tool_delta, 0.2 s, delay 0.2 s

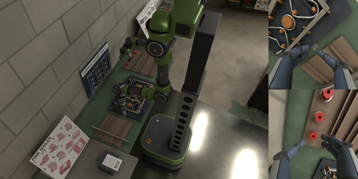R -129 1337 1510, 6 100 0, 100 -6 -3, 42, tips 0 -30 145, 12 29 147, -12 29 147. L -137 1347 909, -3 100 9, 28 9 -96, 21, tips 0 20 146, 12 -19 147, -12 -18 146. Base. Camera 2211, -3 76 65, 100 4 0

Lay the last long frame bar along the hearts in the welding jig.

R500500500500500500501t500500500i500500499m500500499 L458555496499492402501t500500500i500500500m500500500 B500500500
